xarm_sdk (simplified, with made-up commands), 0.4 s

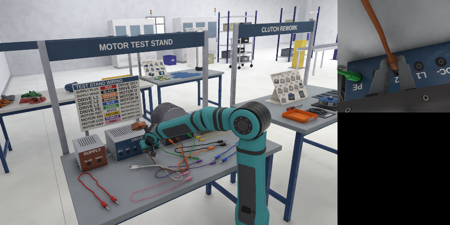R 731 161 54, 66 0 -75, 0 100 0, 15. Base. Camera -438 643 735, 82 -46 -33, -51 -86 -5
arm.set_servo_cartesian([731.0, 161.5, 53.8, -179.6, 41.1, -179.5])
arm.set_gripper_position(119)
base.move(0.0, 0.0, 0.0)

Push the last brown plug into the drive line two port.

arm.set_servo_cartesian([735.6, 160.9, 53.6, -180.1, 40.5, -179.8])
arm.set_gripper_position(81)
